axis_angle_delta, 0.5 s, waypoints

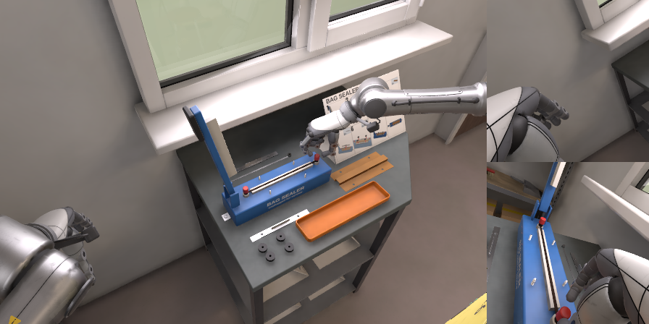R 618 -260 813, -4 13 -99, 60 80 7, 13, tips 16 30 122, 18 71 124, 7 47 80, -11 43 71. L 562 366 971, -1 -9 -100, -100 6 0, 104, tips 9 10 133, 25 -112 135, 6 -113 135, -11 -113 131. Base. Camera 152 238 1506, 60 -32 -73, -52 -85 -5

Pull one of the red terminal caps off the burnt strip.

right position: 0.1 0.0 -1.3; rotation: -0.09 -0.82 -0.56 0.1; gripper: 1.3; thumb: 0.0 0.0 0.0; index: 0.0 0.0 0.0; middle: 0.0 0.0 0.1; ring: 0.0 0.0 0.1
left position: 0.0 0.0 0.0; middle: 0.0 0.0 0.0
base: 0.0 0.0 0.0
